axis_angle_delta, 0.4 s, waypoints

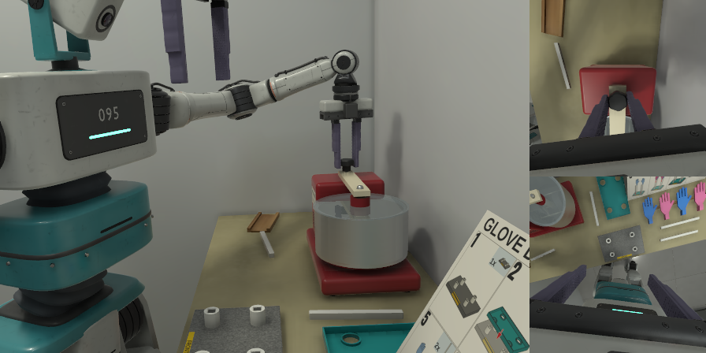R 300 55 1285, 0 0 -100, 0 -100 0, 128. L 409 584 1040, -1 1 -100, 85 52 0, 37. Base. Camera 685 -613 1281, -38 90 -22, 92 38 -5

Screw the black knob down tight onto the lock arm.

right position: 0.0 0.0 0.1
left position: 0.0 0.0 0.0; rotation: -0.01 0.01 -1.00 48.8; gripper: 2.8
base: 0.0 0.0 0.0
